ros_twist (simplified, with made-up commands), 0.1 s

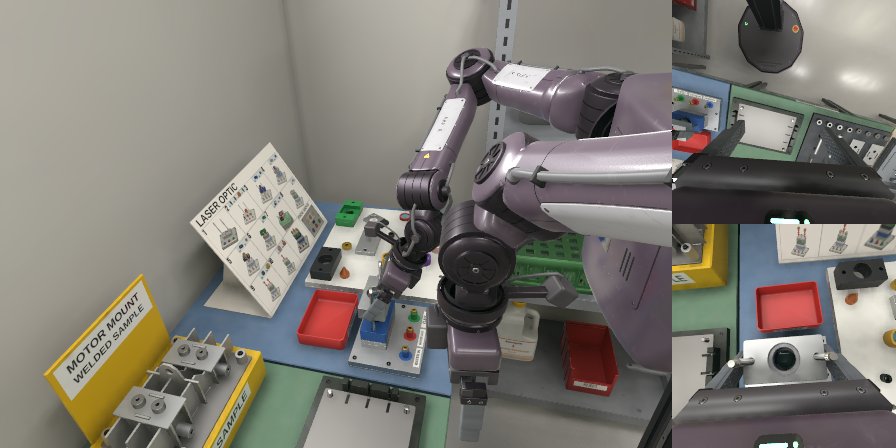R 455 -229 106, 50 -9 -86, -17 -99 0, 104. L 323 130 303, 0 0 -100, 0 100 0, 110. Base. Camera 387 491 782, 15 -82 -56, -99 -12 -9

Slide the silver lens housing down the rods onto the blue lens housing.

right_twist: {linear: {x: 0.007, y: -0.002, z: -0.107}, angular: {x: 0.00, y: 0.00, z: 0.00}}
right_gripper: {position: 0.094}
left_twist: {linear: {x: 0.000, y: 0.000, z: 0.000}, angular: {x: 0.00, y: 0.00, z: 0.00}}
left_gripper: {position: 0.110}
cmd_vel: {linear: {x: 0.000, y: 0.000}, angular: {z: 0.00}}
